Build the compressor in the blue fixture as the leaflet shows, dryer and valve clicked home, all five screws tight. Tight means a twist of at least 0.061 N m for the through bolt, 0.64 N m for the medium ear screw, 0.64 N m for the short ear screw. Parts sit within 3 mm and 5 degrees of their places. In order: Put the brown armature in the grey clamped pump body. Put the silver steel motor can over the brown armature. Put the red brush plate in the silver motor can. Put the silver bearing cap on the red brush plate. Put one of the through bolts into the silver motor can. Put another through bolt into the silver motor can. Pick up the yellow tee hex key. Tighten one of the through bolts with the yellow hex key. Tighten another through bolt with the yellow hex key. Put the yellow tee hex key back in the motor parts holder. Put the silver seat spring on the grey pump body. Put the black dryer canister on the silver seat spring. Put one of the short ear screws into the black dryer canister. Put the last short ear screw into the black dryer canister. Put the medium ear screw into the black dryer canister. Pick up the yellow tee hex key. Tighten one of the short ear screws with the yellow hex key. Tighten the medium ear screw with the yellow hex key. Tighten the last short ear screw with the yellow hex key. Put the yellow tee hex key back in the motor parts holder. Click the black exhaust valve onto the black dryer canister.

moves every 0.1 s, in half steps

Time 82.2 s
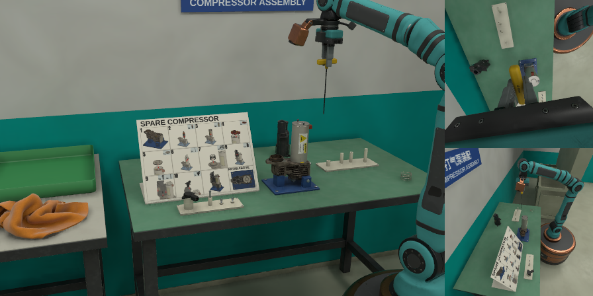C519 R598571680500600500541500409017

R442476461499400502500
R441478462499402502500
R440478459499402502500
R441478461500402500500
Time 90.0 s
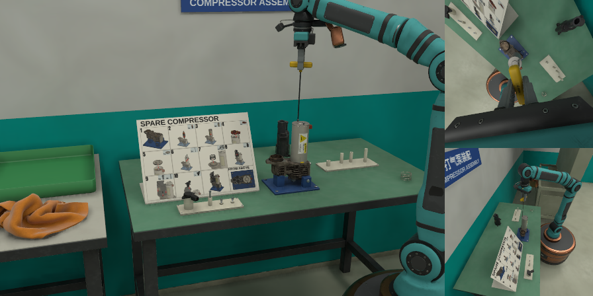C519 R572572665501600499524501597017

R502494500500376500500
R500496500500358500500
R502496498502352500500
R500498498502350500500
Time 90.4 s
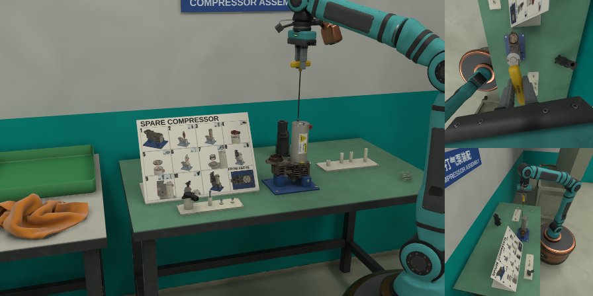C519 R572571665501600500448501586017

R502498496502348501500
R502498497502348501500
R503498497501348501500
R503496498500348500500
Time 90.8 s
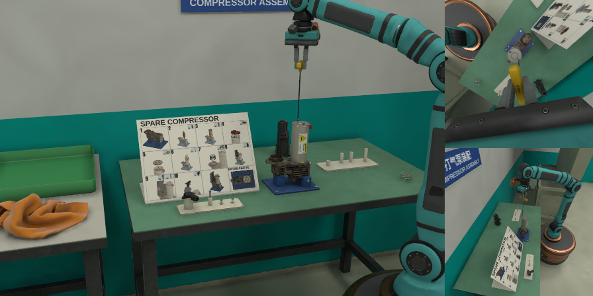C519 R572571664501600501402501521017

R502496499500348500500
R502498498500348500500
R502498498500348502500
R503498497499348502500
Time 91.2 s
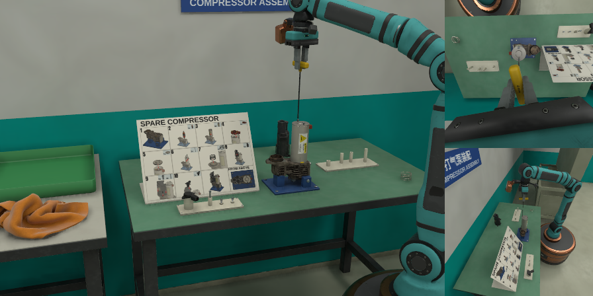C519 R572571664500600501417501444017

R504496497499350502500
R501498498500350500500
R502498499500350500500
R502498499500348500500
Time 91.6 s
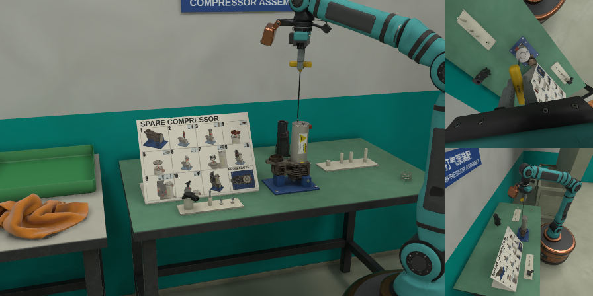C519 R572571664499600501483501401017

R504496499498348501500
R504496500498348500500
R504496499498348500500
R503498499500348500500
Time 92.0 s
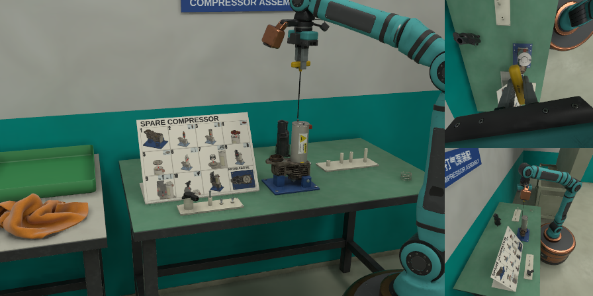C519 R572571664499600500551500414017

R503498499500348500500
R503498500500348500500
R502498499500348500500
R502500499499350498500
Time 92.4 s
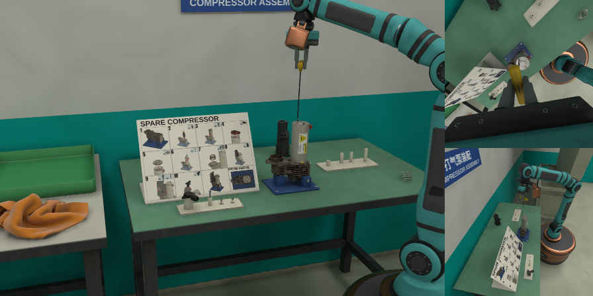C519 R572571664499600499599501488017

R502500498500378498500
R502500498500420498500
R502498498
hold
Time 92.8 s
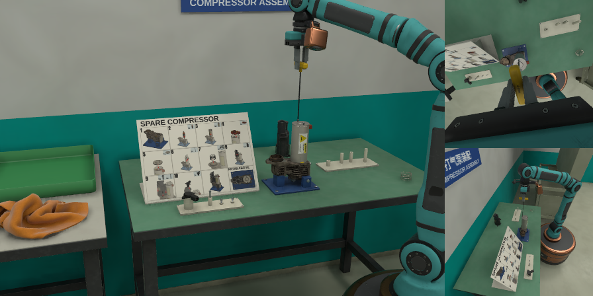C519 R572572664501600499595500532017

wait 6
R501498498
R501500498
R500504500
R503508499
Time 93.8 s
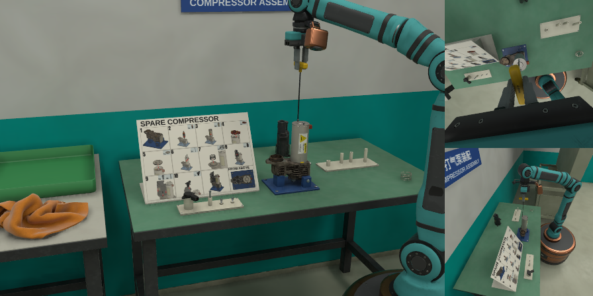C519 R572572664501600499595500533017

R503508499
hold
hold
hold
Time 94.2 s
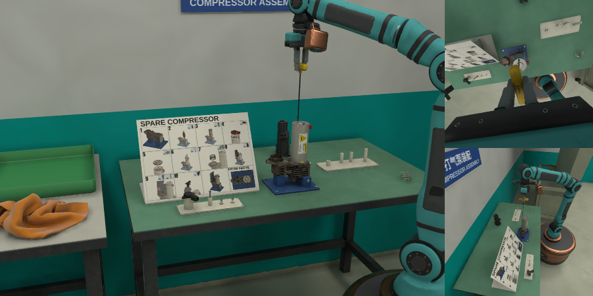C519 R572573664500600499595500533017

R503500499499544502500
R505500498499590502500
R505500497499628502500
R505500497500646500500
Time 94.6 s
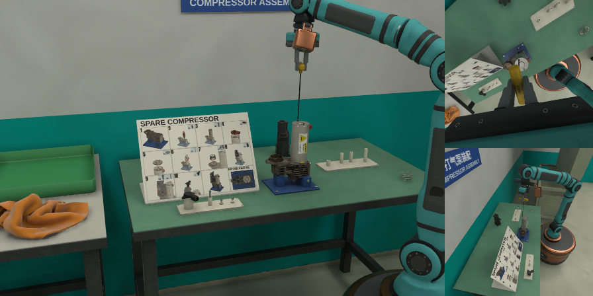C519 R573573664500600499599500489017

R504500498500650500500
R504500497500652500500
R504500498500652500500
R502500499500652500500
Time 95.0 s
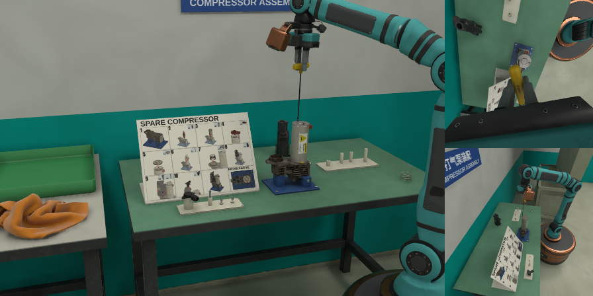C519 R573573664499600500569500427017

R501500499500652500500
R501500498500652500500
R503500499500652500500
R502500498500652500500
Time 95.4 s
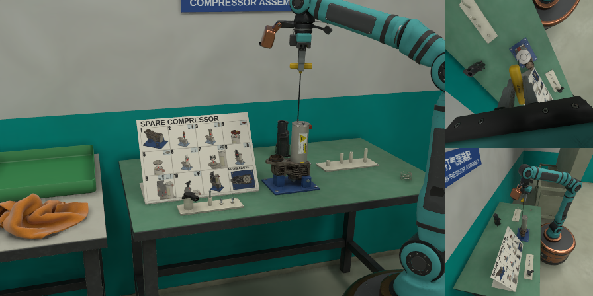C519 R573573664499600500484500401017

R502500498500650500500
R501500498500650500500
R501500497500650500500
R502500499500652500500
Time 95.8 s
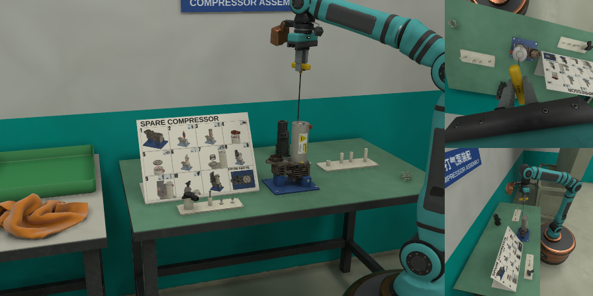C519 R573573664499600501418500443017

R501500498500652500500
R501500498501652498500
R501500498501652498500
R502500500500652498500
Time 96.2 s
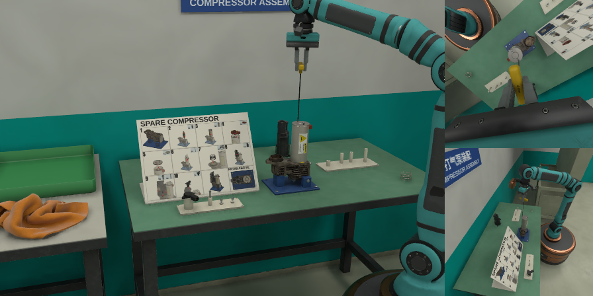C519 R573573664500600501400500510017

R502500500500652500500
R502500499500652500500
R502500499499652498500
R502500499499650498500
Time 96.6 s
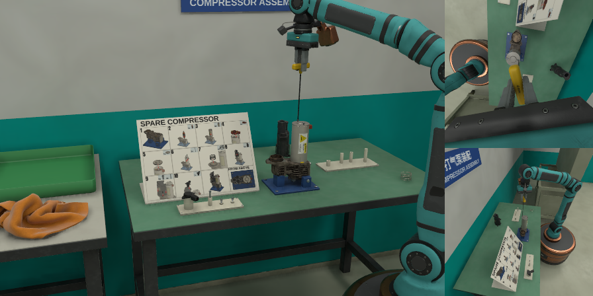C519 R573573664500600501447500585017

R503500500498650499500
R503500499498650499500
R502498499500624500500
R502498498500580500500
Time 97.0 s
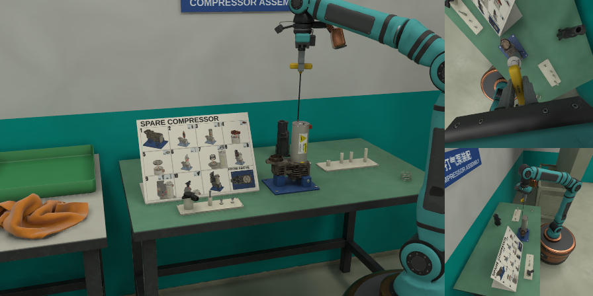C519 R573573664501600500513500599017

R502494500
R504488499
R502486499500476500500
R501486498500430500500
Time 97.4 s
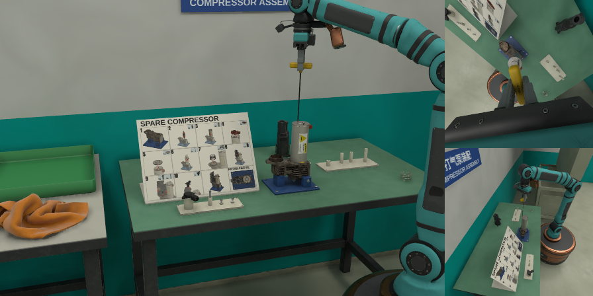C519 R573572665501600500523500597017

R499490498500388500500
R500496498500362500500
R500498500500354500500
R500496498502350500500
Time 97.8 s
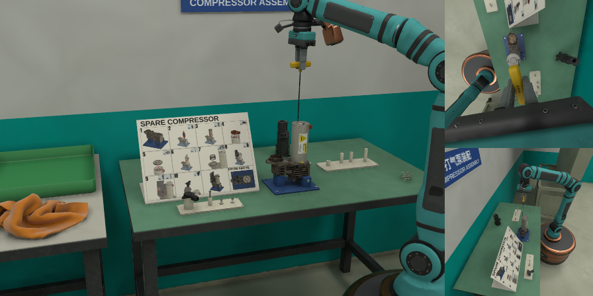C519 R572572665501600500455501589017

R501496498502350501500
R502496497502348501500
R503498497501348501500
R503498498500348500500
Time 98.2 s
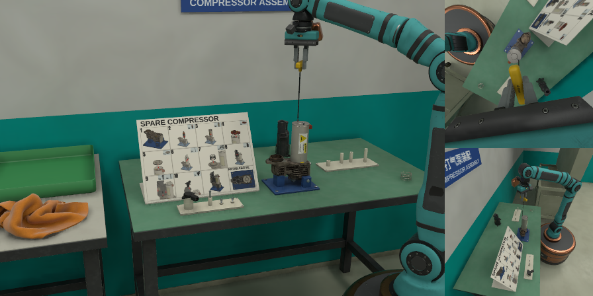C519 R572571664501600501404500529017

R504498498500348500500
R502498498500350500500
R502498498500350502500
R502496498500350502500
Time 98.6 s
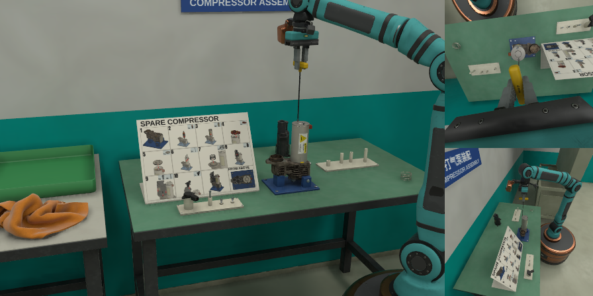C519 R572572664500600501413501451017

R503496497499348502500
R504496498500348500500
R503498497500348500500
R503498498500348500500
